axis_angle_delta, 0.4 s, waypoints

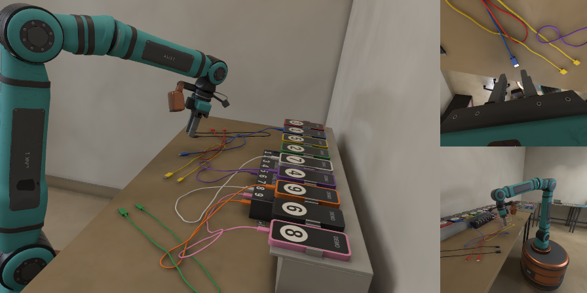R 490 359 92, -25 -6 -97, 25 -97 -1, 30. Camera 495 -807 513, 8 92 -37, 99 -5 10

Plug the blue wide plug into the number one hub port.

position: -0.6 -0.4 -5.8; rotation: -0.05 0.00 1.00 10.9
